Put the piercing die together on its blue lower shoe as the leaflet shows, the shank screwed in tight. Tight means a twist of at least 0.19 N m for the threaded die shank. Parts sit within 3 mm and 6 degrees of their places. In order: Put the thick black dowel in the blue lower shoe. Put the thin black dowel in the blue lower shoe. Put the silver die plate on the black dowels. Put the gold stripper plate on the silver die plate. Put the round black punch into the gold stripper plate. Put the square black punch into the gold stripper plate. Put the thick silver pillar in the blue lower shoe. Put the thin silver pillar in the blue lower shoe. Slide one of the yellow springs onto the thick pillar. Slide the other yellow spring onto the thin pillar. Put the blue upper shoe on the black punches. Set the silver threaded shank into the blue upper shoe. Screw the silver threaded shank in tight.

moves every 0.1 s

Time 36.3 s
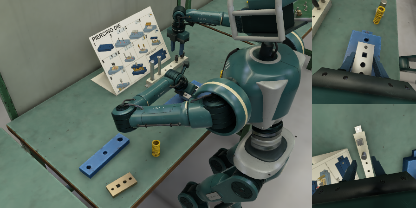C543 R531730605500600500575500434044e605677590 L545734533544574551576500435052e478688444

L501517500
L501511500
L501505500
L501503501500500500522
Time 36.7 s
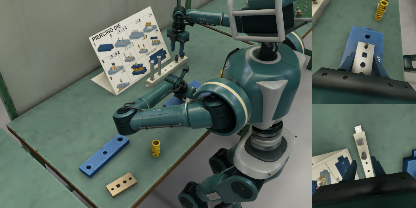C543 R531730604500600500575500434044e605677590 L545740533544574551576500435052e479691443

hold
hold
L500501499
L500498499
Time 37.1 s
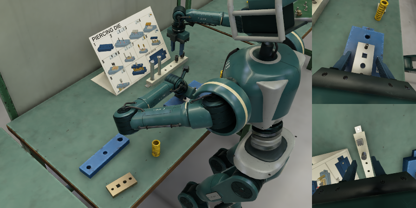C543 R531730605500600500575500434044e605677591 L545740533544574551576500435074e479692444

L500488500
L497477499499499501512
L484475491495490504500e492478495
L469478482489480507500
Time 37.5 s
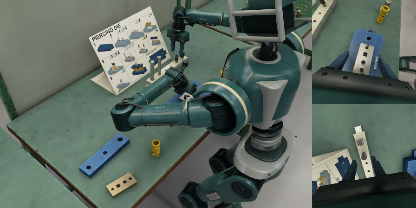C543 R531731605500600500575500434044e605677591 L541732531536579551582500443086e477686443

L458482474484473509500
L454484470482469508500
L453487467481467506500
L454490463480467504500e496478486
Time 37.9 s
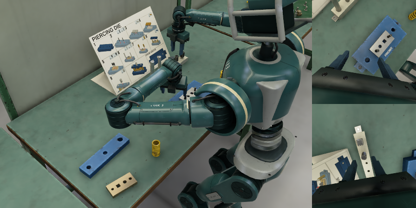C543 R531730605500600500575500434044e605677591 L521725517506593537599499485086e474676437

L456492460480468502500e497480483
L459494457482468499500e498483476
L462498455484467497500
L466501453485467496500
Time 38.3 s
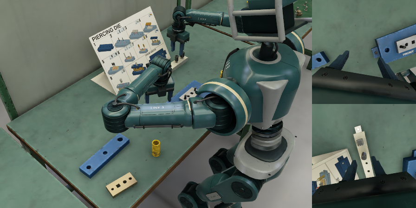C543 R531731605500600500575500434044e605677591 L504723499497599513594499533086e473669426

L469503452487467495500
L472506451489468494500
L476509450492468494500
L479510450494467494500
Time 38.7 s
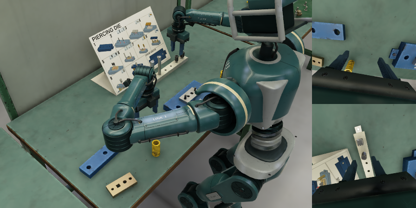C543 R531730605500600500575500434044e605677591 L493726478503600498568499574086e476669408

L481511450496468495500
L482512451497468497500
L483512451498468498500
L484511451499468499500
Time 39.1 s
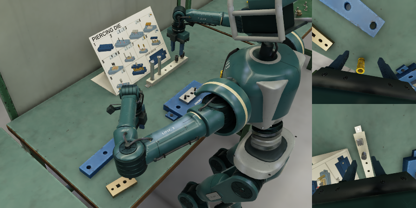C543 R531730605500600500575500434044e605677591 L486730459509600498531500595086e486669386

L484511450500468501500
L484510450500468502500
L484509450500468503500
L483508449499469504500e537492470
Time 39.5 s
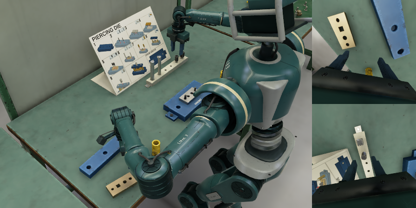C543 R531730605500600500575500434044e605677591 L478735435506600502477499597086e502665368

L482507449498469504500e535494476
L483507452498470504500e532495480
L488513465498478503500
L494518481498488502500
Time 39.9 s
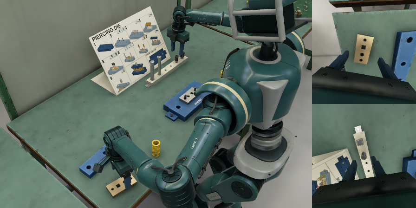C543 R531730604500600500575500434044e605677590 L472740417501600501443500582086e515663360

L498514492
L499506497500499500500
hold
hold
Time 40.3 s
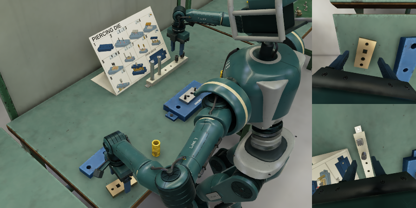C543 R531730605500600500575500434044e605677591 L472743416500600501441500581086e515662360

hold
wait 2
L502507501
L503514502499500501500
L502516501
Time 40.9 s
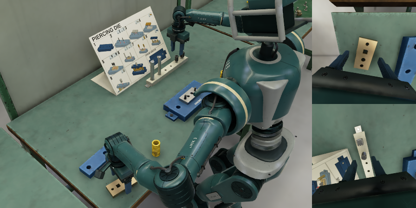C543 R531730605500600500575500434044e605677590 L472746416500600500441500581086e514662361

L500514501500501500460
L500509500500501500460
L500503500500500500460
L500500500500500500467
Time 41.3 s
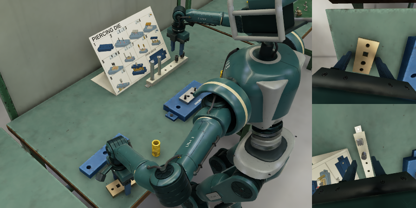C543 R531730605500600500575500434044e605677590 L472750417500600500441500581067e512663361

hold
hold
hold
hold
L500498500
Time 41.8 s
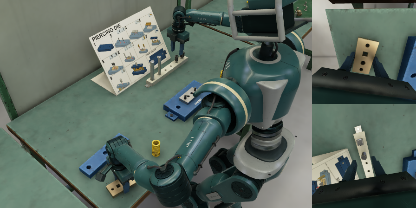C543 R531730605500600500575500434044e605677590 L472749417500600500442500581052e512663361

L501487503500502500500
L502476510501506499500
L506472526501517498500
L510473540501528497500
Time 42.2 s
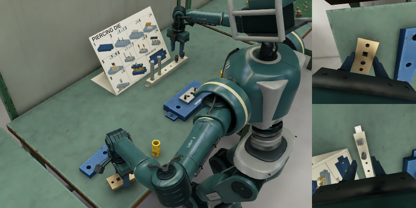C543 R531730604500600500575500434044e605677590 L474742422502600500452500588052e512663362

L513476547501534496500
L514478547501534496500
L515480547501534496500
L516481547500534496500
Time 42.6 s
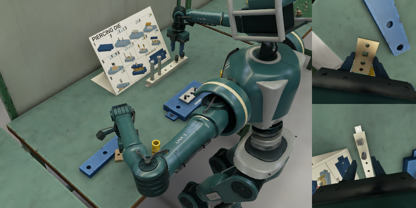C543 R531730605500600500575500434044e605677590 L480733442508600499501501600052e499666371

L518483547500534497500
L519485546500533498500e466504542
L521488545500533498500e469503547
L524490545499533499500e471503550
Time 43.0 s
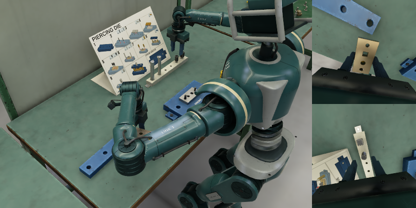C543 R531730605500600500575500434044e605677590 L487728459510599495544501590052e484668390

L528493543500533499500e476503553
L531494541500534500500e480502555
L534495539501534500500e485500557
L535497537501533500500e489499555
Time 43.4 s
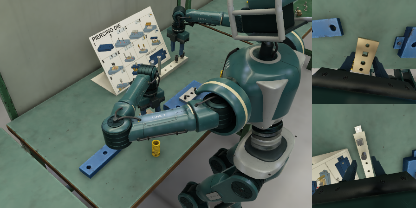C543 R531731605500600500575500434044e605677590 L501725479506599489586501551052e475669414

L537497536502533500500
L538497535502533500500
L539496534503533500500
L540496534503533500500
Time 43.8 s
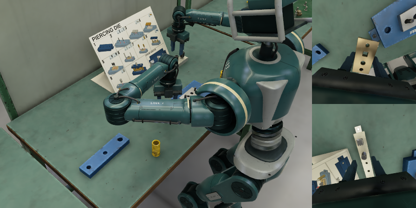C543 R531730605500600500575500434044e605677590 L515725493501600490600500510052e474670438

L540495534504534500500
L540495534504534499500
L541494533504533498500
L539496531504531498500
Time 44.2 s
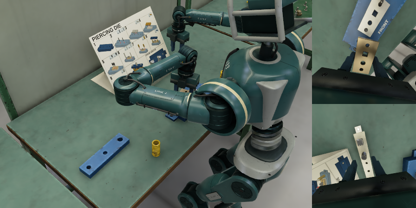C543 R531730605500600500575500434044e605677590 L533724507498600496591500459052e480670461

L528504522503522498500
L515512512501512498500
L506510504501505499500
L501504501
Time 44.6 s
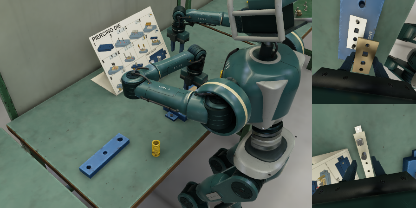C543 R531730605500600500575500434044e605677590 L543727516500600500576500435052e485673469

L500500500500500500500
hold
hold
hold
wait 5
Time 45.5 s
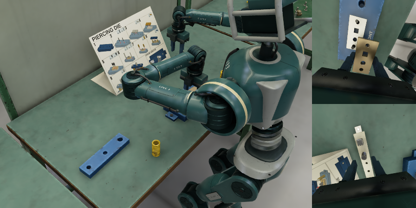C543 R531730605500600500575500434044e605677591 L543727516500600500576500435052e485673469

L500498499
hold
hold
hold
L500499511
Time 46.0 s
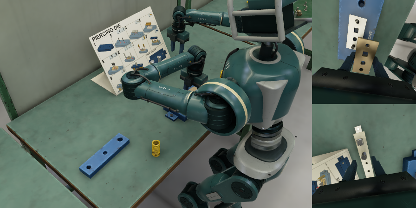C543 R531730605500600500575500434044e605677591 L543727516500600500576500435052e484673469

L500500523500501500500
L501501529
L501501528501501500500
L501502523
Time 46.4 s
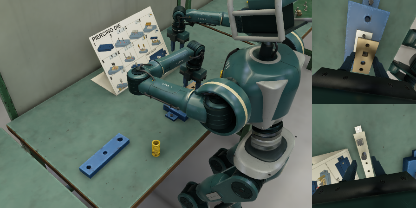C543 R531730605500600500575500434044e605677591 L543729528500600500575500434052e489673475

L500503517
L500505509
L500507503
L500510500
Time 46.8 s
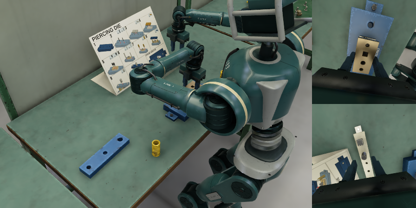C543 R531730605500600500575500434044e605677591 L544732531500600500575500434052e491675477

L500510499
L500505499
L500500500
hold
hold
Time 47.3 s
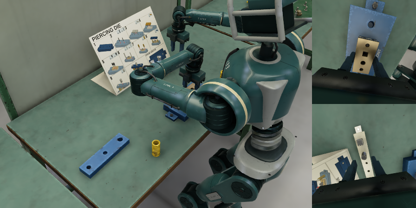C543 R531730605500600500575500434044e605677590 L544735531500600500575500434052e491676477

L500504500
L500509500
L500507499
L500503500500500500522
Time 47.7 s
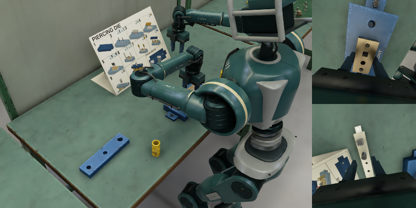C543 R531730605500600500575500434044e605677591 L543737531500600500575500434052e491678477

hold
hold
hold
L500498499
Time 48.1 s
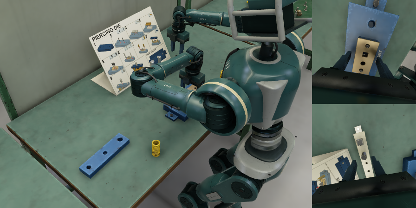C543 R531730605500600500575500434044e605677591 L544738531500600500575500434074e491678477

L500487500
L498476498500501500489
L488474487501504499500
L475478474503506497500
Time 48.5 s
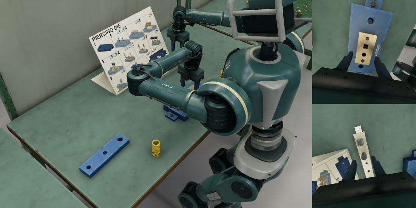C543 R531731605500600500575500434044e605677591 L540729527501600501572500431063e488674475

L465484468504508495500
L461489468504509495500
L459493468503509496500
L458497468503509496500
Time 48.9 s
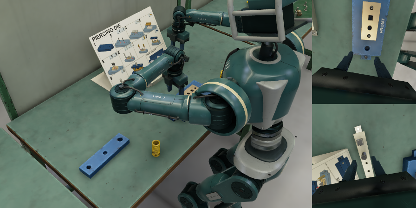C543 R531730605500600500575500434044e605677591 L525725515508599507564500423063e476672451

L459500467503508495500
L462501464503508495500
L467502459503508495500e500497437
L472502455502508495500
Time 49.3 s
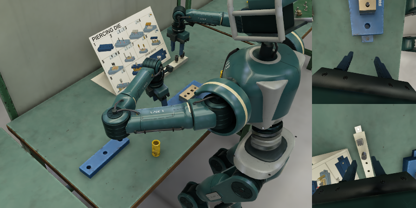C543 R531730605500600500575500434044e605677591 L507725497517598511553500415063e474673423

L480502451502508496500
L486501449502509496500
L493500446502509495500
L498498446502508495500
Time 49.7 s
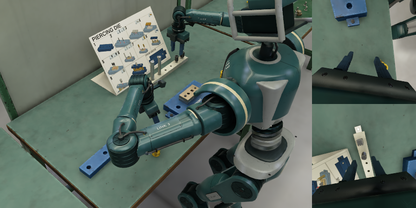C543 R531730605500600500575500434044e605677591 L502725474525596512542500409063e481671396

L502498446501507495500
L505499449501507495500
L505507463501506496500
L503514478
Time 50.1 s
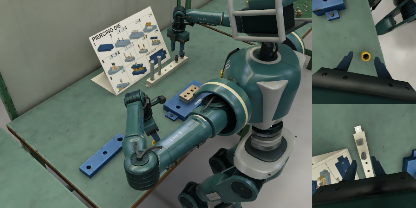C543 R531730604500600500575500434044e605677590 L504727456532594512533501406063e494667376

L501512490
L500505497499501500500
hold
L499501500500500500500
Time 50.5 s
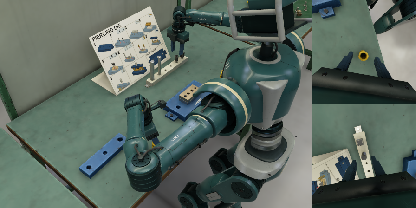C543 R531730605500600500575500434044e605677591 L504729454532594511532500405063e496667374

hold
L500500500
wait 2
R500512500
R500523500
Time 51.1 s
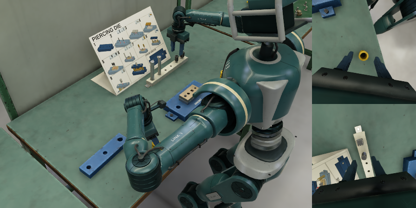C543 R531731605500600500575500434044e605678590 L504729454532594511533500406063e496667374

R500526500
R500522500
R500514500
R500505500500499500500
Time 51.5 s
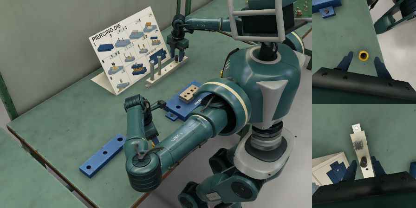C543 R531741604500600500575500434044e604682590 L504729454532594511533500406063e496667374

hold
R501500500500500500467
hold
hold
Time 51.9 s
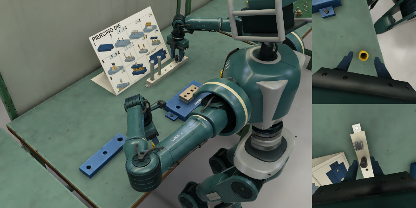C543 R531741605500600500576500435033e604682590 L504729454532594511533500406063e496667374

hold
hold
hold
R500498500
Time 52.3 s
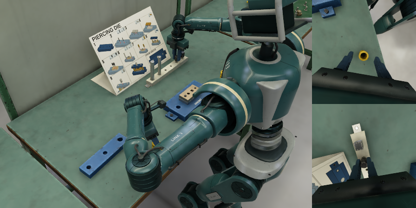C543 R531741604500600500576500435018e604682590 L504729454532594511533500406063e496667374

R500488500500500500492
R500478497
R502475484
R504478470
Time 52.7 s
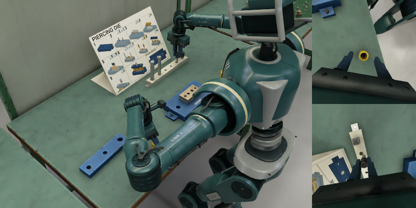C543 R531733600500600500576500435018e606679590 L504729454532594511533500406063e496667374

R505482460
R506485454
R507487451
R507488451
